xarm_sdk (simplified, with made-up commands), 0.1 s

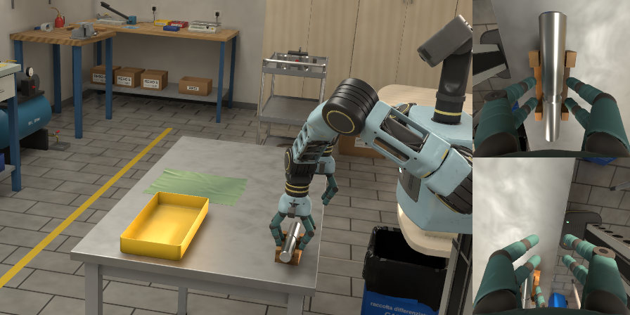R 305 -232 91, 0 0 -100, -100 -1 0, 35, tips 19 -26 131, 19 26 131, -19 26 131, -19 -26 131. L 379 -47 39, 0 0 -100, 98 -19 0, 43, tips 19 29 131, 19 -30 131, -19 -30 131, -19 30 131. Base. Camera 509 1382 728, 2 -95 -31, -100 -4 7
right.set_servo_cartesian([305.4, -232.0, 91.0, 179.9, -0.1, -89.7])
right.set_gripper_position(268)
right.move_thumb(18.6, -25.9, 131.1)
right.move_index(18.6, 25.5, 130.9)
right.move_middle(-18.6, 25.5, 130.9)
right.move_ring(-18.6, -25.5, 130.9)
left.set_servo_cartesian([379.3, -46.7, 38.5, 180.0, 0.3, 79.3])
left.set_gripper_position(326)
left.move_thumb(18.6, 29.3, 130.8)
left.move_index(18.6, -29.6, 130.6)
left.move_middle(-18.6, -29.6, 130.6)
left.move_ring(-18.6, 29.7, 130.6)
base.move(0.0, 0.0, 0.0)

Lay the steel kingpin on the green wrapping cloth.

right.set_servo_cartesian([305.3, -232.1, 91.0, 179.9, -0.1, -89.7])
right.set_gripper_position(272)
right.move_thumb(18.6, -26.2, 131.1)
right.move_index(18.6, 25.9, 130.9)
right.move_middle(-18.6, 25.9, 131.0)
right.move_ring(-18.6, -25.9, 131.0)
left.set_servo_cartesian([380.0, -46.7, 37.0, 179.9, 0.3, 79.3])
left.set_gripper_position(268)
left.move_thumb(18.6, 25.1, 130.8)
left.move_index(18.6, -26.1, 130.6)
left.move_middle(-18.6, -26.0, 130.6)
left.move_ring(-18.6, 26.1, 130.6)
